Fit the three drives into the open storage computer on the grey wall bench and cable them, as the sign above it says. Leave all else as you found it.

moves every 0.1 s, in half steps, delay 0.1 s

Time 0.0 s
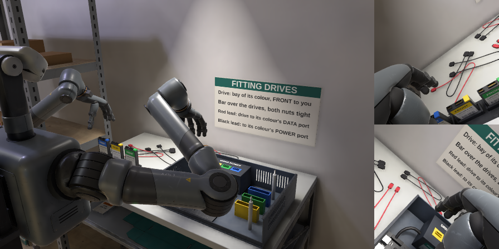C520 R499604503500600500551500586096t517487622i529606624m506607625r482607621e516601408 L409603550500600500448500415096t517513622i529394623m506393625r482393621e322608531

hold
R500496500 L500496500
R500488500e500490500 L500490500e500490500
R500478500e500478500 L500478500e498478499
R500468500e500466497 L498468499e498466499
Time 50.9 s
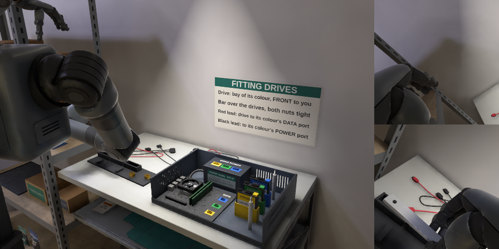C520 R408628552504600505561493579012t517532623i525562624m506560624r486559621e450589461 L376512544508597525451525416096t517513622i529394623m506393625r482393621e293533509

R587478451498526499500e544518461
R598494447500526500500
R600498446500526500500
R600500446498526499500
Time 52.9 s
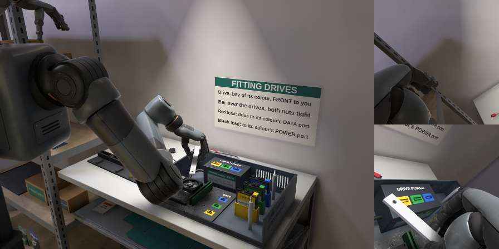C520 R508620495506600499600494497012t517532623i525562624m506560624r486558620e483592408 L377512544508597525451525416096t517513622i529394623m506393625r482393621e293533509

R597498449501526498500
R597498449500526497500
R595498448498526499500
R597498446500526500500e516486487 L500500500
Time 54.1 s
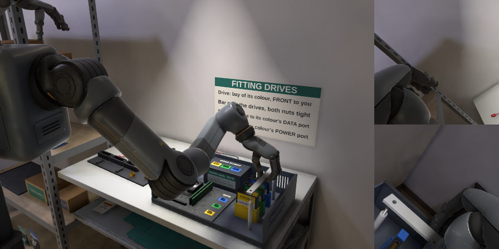C520 R562623465505600496586494450012t517532623i525562624m506560624r486558620e491585403 L377512544508597525451525416096t517513622i529394623m506393625r482393621e293533509

hold
hold
hold
R500508500
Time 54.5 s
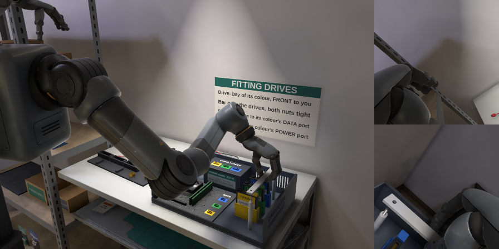C520 R561623466505600496586493450012t517532623i525562624m506560624r486558620e491585403 L377512544508597525451525416096t517513622i529394623m506393625r482393621e293533509

R502514501502500501500
R500516503503500503500
R500514503
R500512500
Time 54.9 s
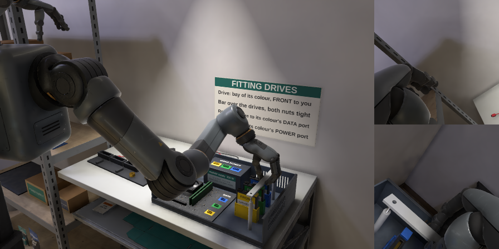C520 R562625466504600497587495450012t517532623i525562624m506560624r486558620e490586403 L377512544508597525451525416096t517513622i529394623m506393625r482393621e293533509

R500510500
hold
hold
hold
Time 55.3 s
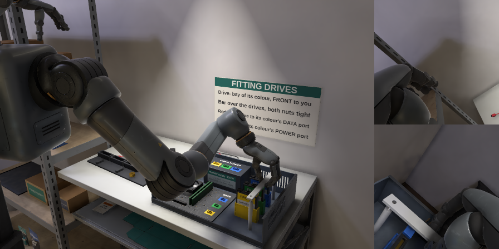C520 R562627466504600497587495450012t517532623i525561624m506560624r486559620e490586403 L377512544508597525451525416096t517513622i529394623m506393625r482393621e293533509

R500506500
R500514500
R500518500498498499500
R500516500
R500510500
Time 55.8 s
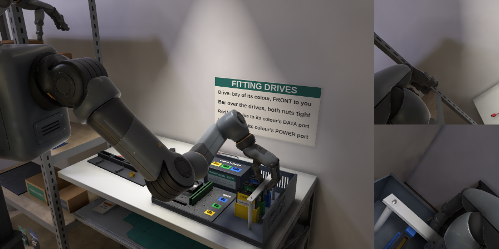C520 R562630466505600497587495451012t517532623i525562624m506560624r486559620e489587403 L377512544508597525451525416096t517513622i529394623m506393625r482393621e293533509

hold
R498502499
hold
Rt501518494i499489497m500495498r500497499
R500500500t500506498i500496499m500498499r500499500
R500498500t500499500i500501500m500501500r500501500
R500496500t500499500i500501500m500501500r500501500
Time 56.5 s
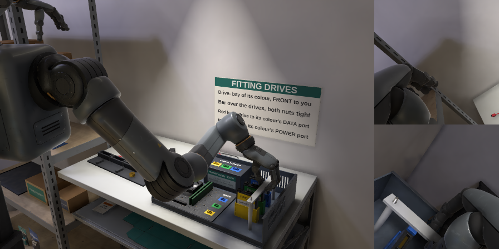C520 R562631466505600497587494451013t517532623i525562625m506560624r486559621e489587403 L377512544508597525451525416096t517513622i529394623m506393625r482393621e293533509

R499494502t500499500i500502500m500502500r500502500
R496472507t500498500i500502500m500503500r500503500
R495450515t500495500i501506500m500506500r499508500
R494446516t500491500i501510500m500510500r499512500e513488509
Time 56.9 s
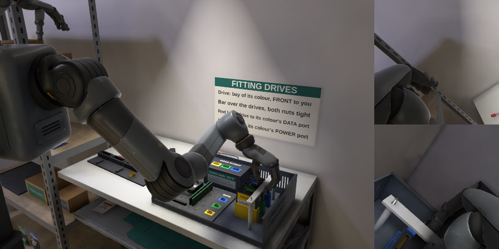C520 R561628467505600497587494451018t517529624i525564625m506563625r486561621e490587404 L377512544508597525451525416096t517513622i529394623m506393625r482393621e293533509

R494456513i501508500
R498474509
Ri500501500m500502500
hold
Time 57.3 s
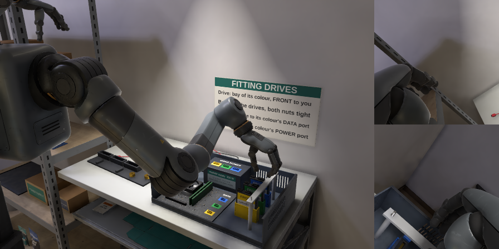C520 R560619470505600497587494451035t517521624i526573625m506572625r485572621e492585406 L377512544508597525451525416096t517513622i529394623m506393625r482393621e293532509

R500500497
hold
Rt499497501i500505501m500502500
Rt499487502i501515502m500511502r501489495
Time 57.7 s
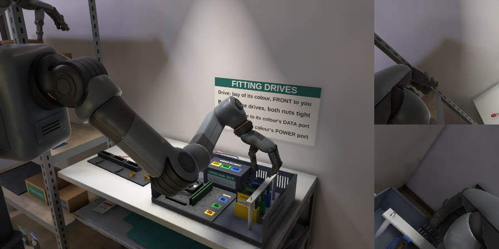C520 R560619469505600497587494451036t517520624i526573625m506573625r485573621e492585405 L377512544508597525451525416096t517513622i529394623m506393625r482393621e293532509

Rt500475501i502523501m500523502r502471476
Rt500472498i503527498m500529500r502468456
Rt501479496m500524498r501481458
Rm500513498r500496471
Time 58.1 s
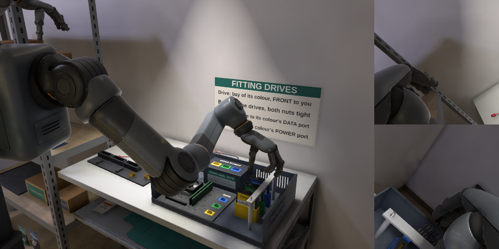C520 R560619469505600497587494451081t517497625i528596626m506594627r487545597e492585405 L377512544508597525451525416096t517513622i529394623m506393625r482393621e293532509

Rr500499490
Ri500501500r500500494
hold
hold
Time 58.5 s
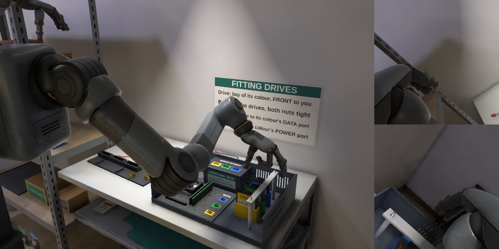C520 R560619469505600497587494451096t517487622i529606623m506607625r487540568e492585405 L377512544508597525451525416096t517513622i529394623m506393625r482393621e293532509

R473500513500488500500t500511502i499491502m500496500
R444500528500476500500t500516502i499489501m500490500
R423500537500468500500t500517502i499489501m500489500
R418500540500464503500t500512500i499490500m500489500e488506477
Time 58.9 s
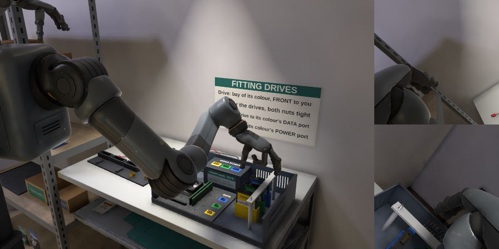C520 R555619473505600497591494459088t517496624i528598625m506603625r487540567e490586404 L377512544508597525451525416096t517513622i529394623m506393625r482393621e293532509

R415502543500462503500t500511500i499489500m500488500e491502479
R415502543500462503500t499506500i499490500m500488500e492504485
R415502543499462502500t499507500i499491500m500488500e492504491
R415502543499462502500t500505500i500501500m500500499e494504495
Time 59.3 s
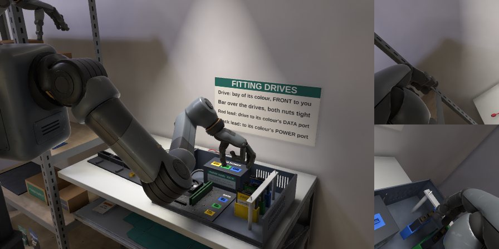C520 R537619482505600498599495485059t517510624i527585625m506587625r487540567e488587400 L377512544508597525451525416096t517513622i529394623m506393625r482393621e293532509

R415500543500462503500t501514498i500498499m500498499r500500498e497502497
R415500540500462503500t500501500i500498500m500497500r500500499
R417500542500464503500t500504500i500494500m500493500
R415502543500464503500t500494500i500498500m500497500r500500501
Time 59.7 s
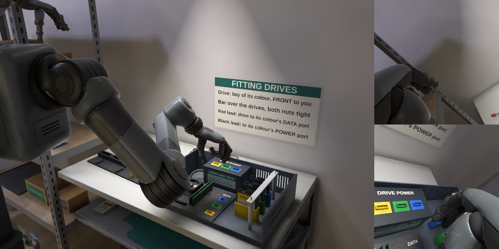C520 R518620491504600499599496514046t517520623i527582625m506583624r487540566e487588399 L377512544508597525451525416096t517513622i529394623m506393625r482393621e293533509

R415502543500462503500t500496500e502502513
R415500543500462503500m500501500e504500517
R415500543500462503500e503502521
R415500543500462503500e502504525
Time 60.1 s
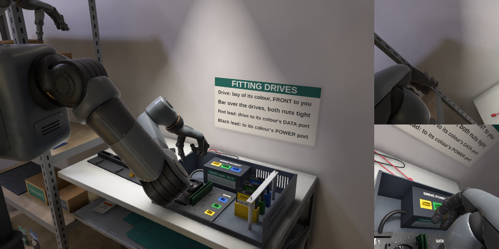C520 R500620501503600499591498540048t517514624i527580625m506579624r487540566e487589403 L377512544508597525451525416096t517513622i529394623m506393625r482393621e293532509

R417502542500462503500
R417502542500464503500
R415504543502462501500
R415510543502462501500
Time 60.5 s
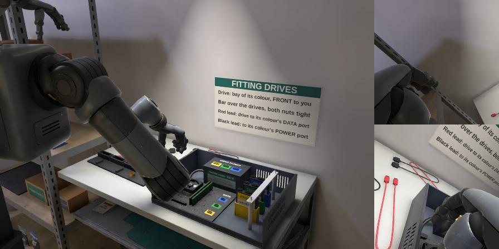C520 R482620510502600500577499564049t517514624i527580625m506580624r487540566e487590409 L377512544508597525451525416096t517513622i529394623m506393625r482393621e293533509

R421532540499464502500e494504534
R426556537499468502500e492506530
R438574531500472503500
R449582525500478503500
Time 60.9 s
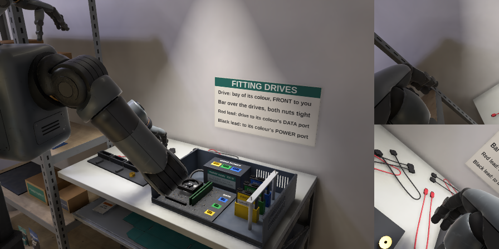C520 R463629520501600500555500584049t517514624i527580625m506580624r487540566e484592418 L377512544508597525451525416096t517513622i529394623m506393625r482393621e293533509

R462570520502482501500
R473554513502488501500
R486530507502494501500
R496510502
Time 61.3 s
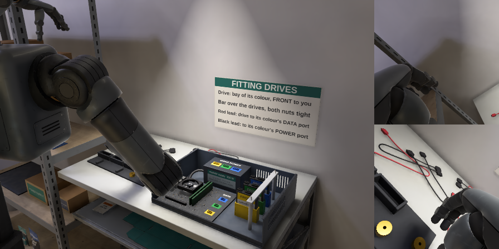C520 R455642524501600500545500589049t517514624i527580625m506580624r487540566e482594420 L377512544508597525451525416096t517513622i529394623m506393625r482393621e293533509

hold
hold
R504516501499500502500t500505500i500495500m500495500
R507534504500502503500
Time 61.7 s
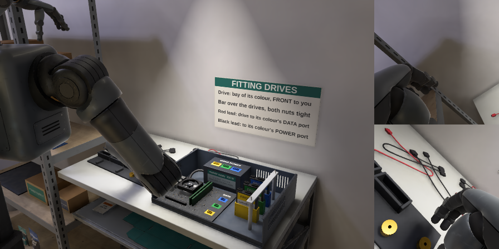C520 R455643524500600500544500590049t517514624i527580625m506580624r487540566e481594420 L377512544508597525451525416096t517513622i529394623m506393625r482393621e293533509

R506544505t500505500i500495500
R504544501t500504500i500495500m500496500
R503536500t500504500i500495500m500496500e499500502
R500524500t500504500i500495500m500496500
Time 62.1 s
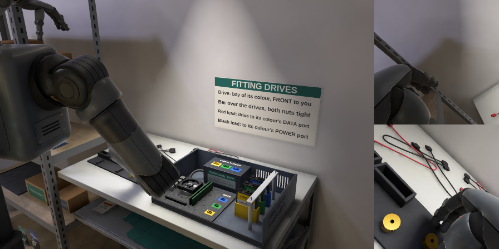C520 R456651525499600500545500589038t517519624i526574625m506574624r487540566e480595419 L377512544508597525451525416096t517513622i529394623m506393625r482393621e293533509

R500512500t500504500i500495500m500496500
Rt500505500i500495500m500496500
Rt501505500i500495500m500496500
Rt501506500i500495500m500496500
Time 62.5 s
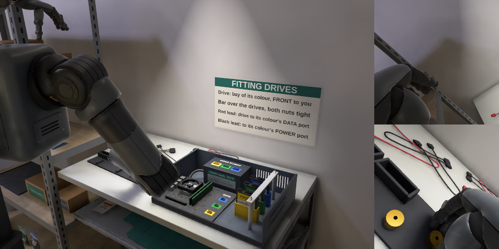C520 R456653525499600501545500589030t516521624i525568625m506569624r487540566e480595420 L376512544508596525451526417096t517513622i529394623m506393625r482393621e293533509

Ri500495500m500496500
R503512500t501507500i500495500m500496500
Rt501508499i500495500m500496500
Rt501509499i499495500m500496500
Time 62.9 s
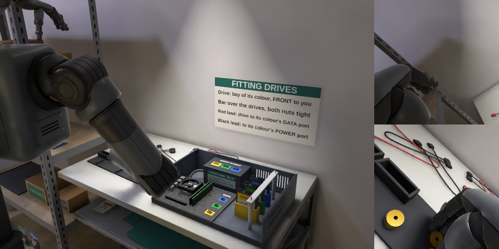C520 R455653525498600500545500589024t516522624i525562625m506564624r487540566e480595420 L376512544508597525451526416096t517513622i529394623m506393625r482393621e293533509

Rt501510499i499494500m500496500
Ri499494499m500496500
Ri499494499m500495500
Rt501511499i500496500m500495500
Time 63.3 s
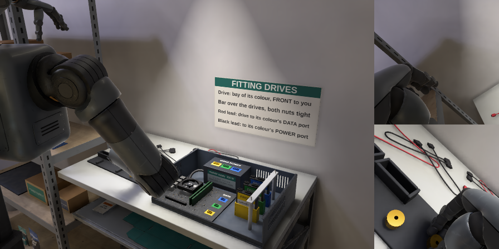C520 R455653525498600500545501589018t515523624i524555625m506560624r487540566e480595420 L376512544508597525451526416096t517513622i529394623m506393625r482393621e293533509

R504506501t502508499i500499500m500499500
R506498500t502518496i500495498m500496498r500500499
R506472500501502498500t503527492i499491495m500492495r500500497
R504438498500504500500t503530490i499487494m500488494
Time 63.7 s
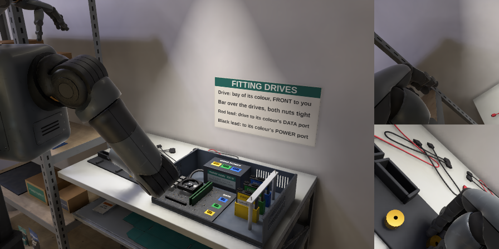C520 R456653525499600500545501589015t516525625i524554625m506558625r487540566e480595420 L376512544508597525451526416096t517513622i529394623m506393625r482393621e293533509

R504414495500508500500t502521494i499490496m500490495r500500497
R505400494501510498500r500500497e513490506
R520406489500512500500t503523493i499488495m500489494r500500497e519486503
R543416484500514500500t503526491i499487494m500487493r500500497
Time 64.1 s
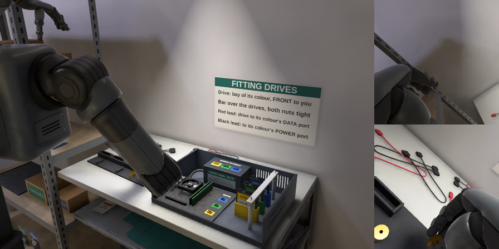C520 R457636524499600501550500587013t516527624i524554625m506559625r487540563e482593420 L377512544508597525451525416096t517513622i529394623m506393625r482393621e293532509

R568444477498516499500t504528490i499486494r500500497
R587472470498518499500
R597490467500520500500r500501498
R598496466500520500500t503523493i499489495m500489495r500501498
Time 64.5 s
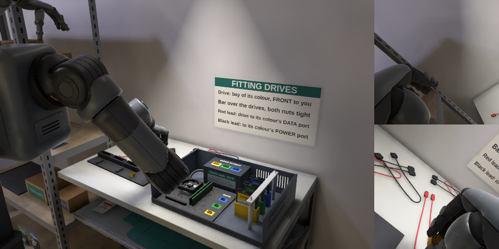C520 R470624519499600500559500580012t516527624i524554624m506559624r487540559e487590415 L377512544508597525451525416096t517513622i529394623m506393625r482393621e293532509

R598496466498518499500t502522494e524476457
R598496466498518499500t503524492i499488495m500488494r500501499e524474460
R597498467500518500500t502522494i499489496m500489495e517478465
R598498469500520500500t502520494i499491496m500490495r500501499e513482466
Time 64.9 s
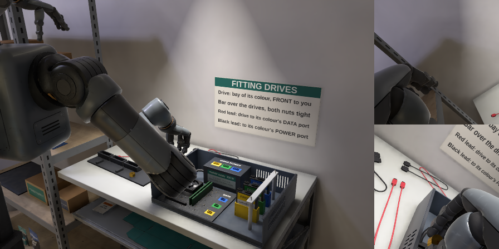C520 R491623512499600500570500571013t515527624i524554624m506559624r487541557e491585405 L377512544508597525451525416096t517513622i529394623m506393625r482393621e293533509

R598496469500520500500t503522494i499489496m500489495e512482471
R598496466498520499500t503520494i499490496m500490495e511482475
R595496466498518499500t503522493i499489496m500489495e510482477
R597496467501518498500t503523493i499489495e509482481
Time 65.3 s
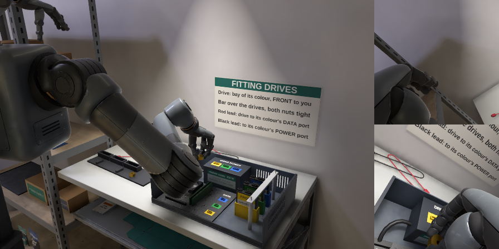C520 R513622504499600500580501560013t516527624i524554625m506559624r486542556e494581399 L377512544508597525451525416096t517513622i529394623m506393625r482393621e293533509

R599496464501520498500t502520494i499490496m500490495
R599496464498520499500t502522493i499489495m500489495
R598496466498518499500t502521494i499490496m500490495
R597496467500518500500t503524492i499489495m500489494
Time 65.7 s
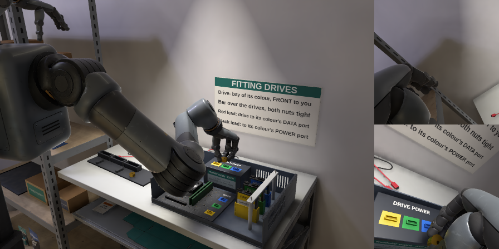C520 R534622497499600500587501549013t515527624i524554624m506559624r486542556e496578395 L377512544508597525451525416096t517513622i529394623m506393625r482393621e293532509

R597496467500520500500t503521494i499490496m500490495e513486503
R597496467500520497500t503522494m500489495e515484507
R597500467500518497500t503522493e514486512
R594506468500518500500t503525492i499488495m500488494e513490516
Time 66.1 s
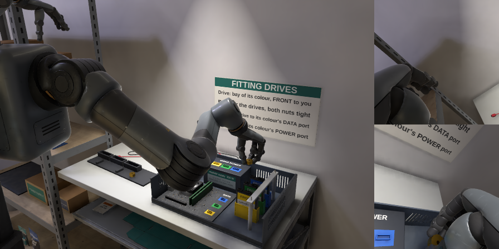C520 R555621490499600500593501536013t515527624i524554624m506559624r486542556e498575396 L377512544508597525451525416096t517513622i529394623m506393625r482393621e293533509

R579506473500516500500t503527490i499487494m500487493
R561508479500512497500
R537504487500506497500
Rt504526492m500487494
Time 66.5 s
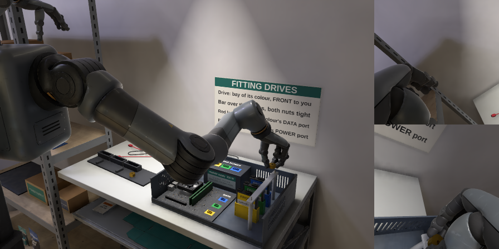C520 R572622483499600500597500525012t515527624i524554624m506559624r486542556e501573400 L377512544508597525451525416096t517513622i529394623m506393625r482393621e293533509

Rt503520495i499491497m500490496
R497500503
Ri499491496
R500500500i499490496
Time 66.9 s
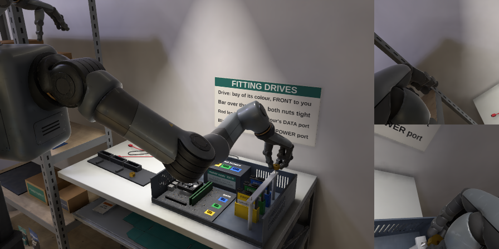C520 R574622483500600500597500524013t515527624i524554625m506559625r486542556e501573400 L377512544508597525451525416096t517513622i529394623m506393625r482393621e293533509

R499500504501502498500
R497500513503504497500
R497502513
R498506506
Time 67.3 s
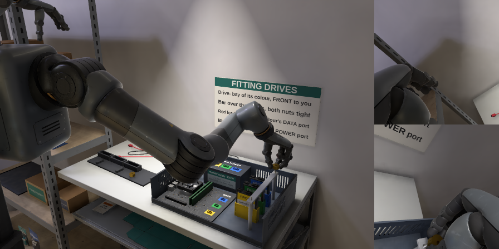C520 R574623484501600501597499523013t515527624i524554625m506559625r486542556e501574401 L377512544508597525451525416096t517513622i529394623m506393625r482393621e293533509

R499508502
R500510500
R500510500
R500510500
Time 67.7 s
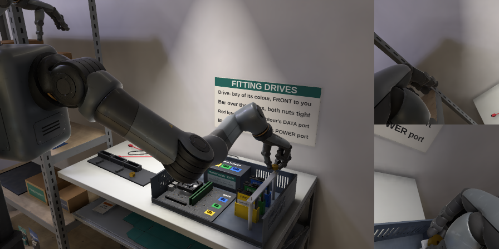C520 R574624485501600501597498523013t515527624i524554625m506559625r486542556e500575402 L377512544508597525451525416096t517513622i529394623m506393625r482393621e293533509

R498514499t503522493i499489495m500489494
R501516498t503525492i499488495m500488494
R501518498t504527491i499487494m500487494
R500516497t504528491
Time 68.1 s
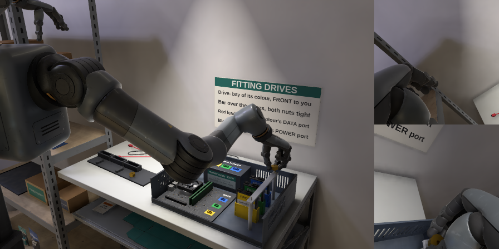C520 R574625485502600501597498523012t515526624i524553624m506558623r486542556e500575403 L376512544508597525451526416096t517513622i529394623m506393625r482393621e293533509

Rm500488495
hold
hold
R500508497
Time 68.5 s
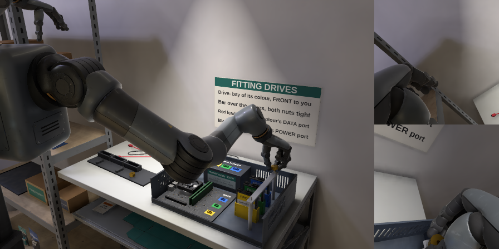C520 R574625486502600501597498523012t516527624i524553624m506558623r486542556e500575403 L376512544508597525451525416096t517513622i529394623m506393625r482393621e293533509

R501502496
R501496496
R500492497
R498492499t502527491
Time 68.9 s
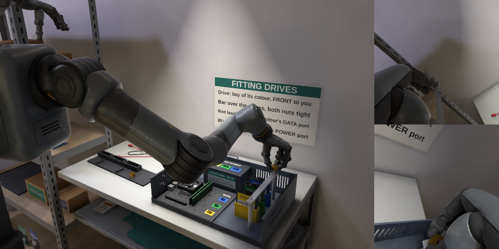C520 R574625485501600501597498523012t516527624i524553624m506558624r486542556e500575402 L377512544508597525451525416096t517513622i529394623m506393625r482393621e293533509

R498494499t501520494i499492497m500491496
hold
R500498503
hold
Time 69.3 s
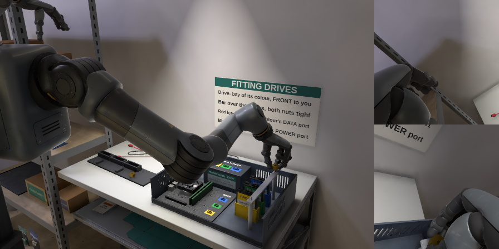C520 R574624485501600501597498522012t515527624i524553624m506559624r486542556e500575402 L377512544508597525451525416096t517513622i529394623m506393625r482393621e293533509

hold
R500500500502500501500 L498500499
R501500498502498501500
R501504498500498503500
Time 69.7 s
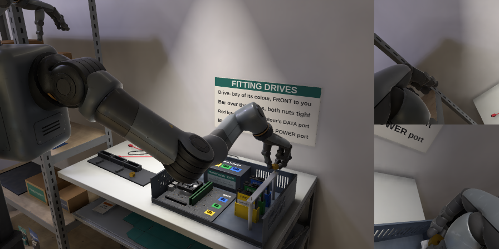C520 R574624485501600501597499523012t515527624i524553624m506559624r486542556e500575402 L377512544508597525451525416096t517513622i529394623m506393625r482393621e293533509

R501506498
R502506501
R500508500
R500508500
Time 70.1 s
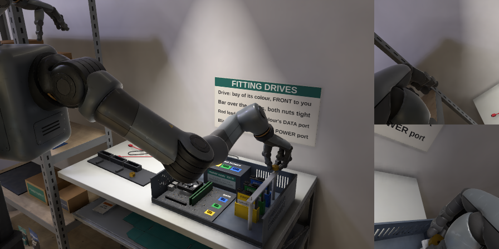C520 R574625485500600501597500523012t515527624i524553624m506559624r486542556e500575403 L377512544508597525451525416096t517513622i529394623m506393625r482393621e293533509

R500508497 L500500500
R500508500
R500510500
hold
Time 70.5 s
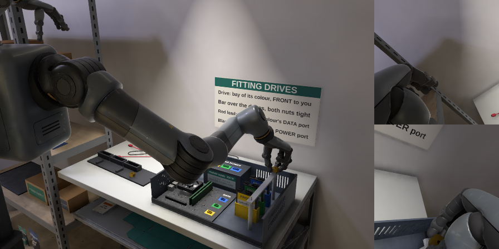C520 R574627485500600501597500523012t515527624i524553624m506559624r486542556e500575403 L377512544508597525451525416096t517513622i529394623m506393625r482393621e293533509

Rt503522494i499491496m500489495
Rt504523493m500488494
Rt503522494m500489495
hold
R504504495501500496500t501510498i500496499m500495498
R505502491501500490500t500499500i500501500m500501500
